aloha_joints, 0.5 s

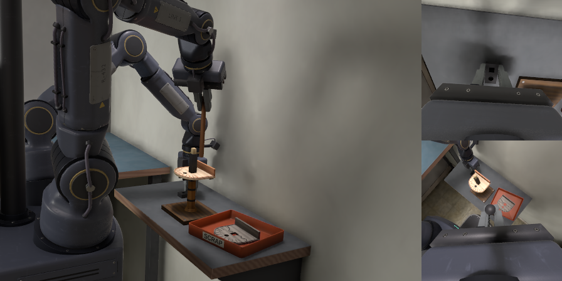R joints 7 -6 33 113 -3 47 -20, 391 -77 350, 42 39 -82, 69 -73 0, 8. L joints -1 53 -10 82 -17 45 7, 551 242 15, 0 0 -100, 0 -100 0, 27. Torso joints 535. Base. Camera -221 -1086 531, 52 83 -22, 85 -52 6
[-0.017, 0.924, -0.180, 1.427, -0.295, 0.788, 0.121, 0.25, 0.130, -0.106, 0.571, 1.980, -0.061, 0.820, -0.355, 0.08, 0.535, 0.000, 0.000, 0.000]

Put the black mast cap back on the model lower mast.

[-0.022, 0.911, -0.181, 1.433, -0.296, 0.797, 0.123, 0.00, 0.130, -0.106, 0.571, 1.980, -0.060, 0.820, -0.356, 0.05, 0.535, 0.000, 0.000, 0.000]
